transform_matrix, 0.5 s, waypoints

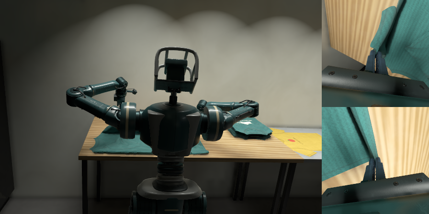R 488 -246 62, 44 1 -90, 90 1 44, 4. L 471 266 185, 43 0 -90, -90 -1 -43, 5. Base. Camera -1202 193 695, 95 -11 -28, -9 -99 7
right matrix: -0.013 0.900 0.436 0.488 1.000 0.011 0.006 -0.246 0.001 0.436 -0.900 0.062; gripper: 0.004
left matrix: 0.011 -0.901 0.434 0.471 -1.000 -0.012 0.002 0.266 0.003 -0.434 -0.901 0.185; gripper: 0.005
base: 0.000 0.000 0.000

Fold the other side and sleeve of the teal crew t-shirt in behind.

right matrix: -0.013 0.906 0.423 0.517 1.000 0.011 0.008 -0.248 0.002 0.423 -0.906 0.062; gripper: 0.003
left matrix: 0.011 -0.899 0.437 0.501 -1.000 -0.011 0.002 0.263 0.003 -0.437 -0.900 0.185; gripper: 0.007
base: -0.026 0.000 0.000
